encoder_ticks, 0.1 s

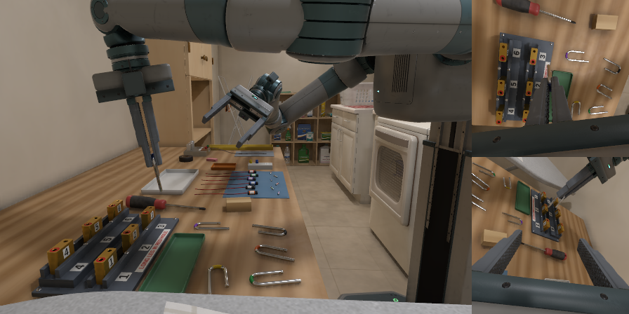R joints 48 31 -58 127 -147 57 -6, 599 49 184, 57 71 -41, 78 -30 55, 100. L joints 85 28 -75 60 -95 104 -48, 735 265 160, -14 -3 -99, -97 -18 14, 6. Torso joints 705. Camera 607 830 285, -5 -98 -22, -100 5 -2
2598,2399,1392,3498,374,2701,1976,100,3015,2369,1196,2730,972,3236,1504,6,705

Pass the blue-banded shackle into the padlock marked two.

2598,2399,1392,3498,374,2700,1975,100,3032,2362,1154,2729,909,3226,1412,0,705
